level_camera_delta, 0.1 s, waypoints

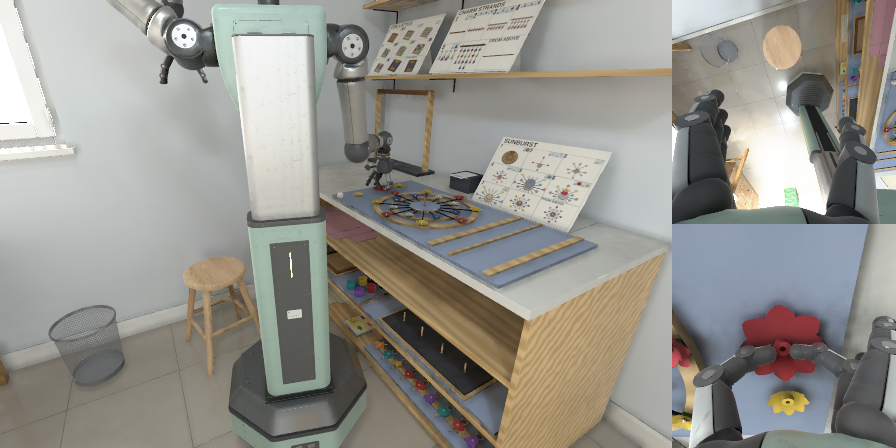R 215 492 1615, 0 100 0, -48 0 88, 13, tips 0 -17 128, 23 97 134, 0 14 130, -23 92 138. L -578 -7 1446, 0 100 0, 98 0 19, 126, tips 0 76 145, 23 -74 147, 0 -74 147, -23 -74 147. Base. Camera 1308, -1 38 92, 100 2 0

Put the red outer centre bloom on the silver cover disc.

R501502499499499500487t500503499i500493505m500497499r500499500 L500500501500500500500 B500500500
